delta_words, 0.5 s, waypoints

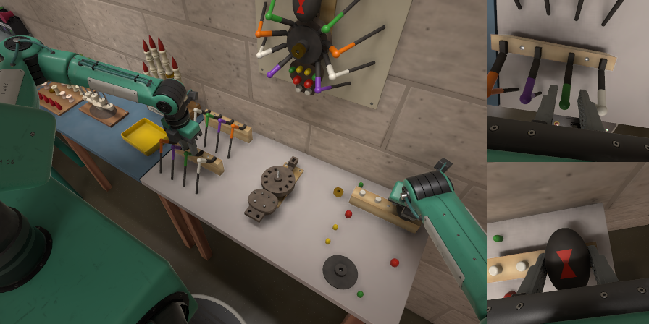R 385 728 424, 24 90 35, 82 0 -57, 56. L -225 676 634, 2 100 3, 82 0 -57, 30. Base. Camera 801, -6 76 64, 100 8 0

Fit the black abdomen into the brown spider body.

R left 28 up 43 away 19 close 2 L right 0 B500500500
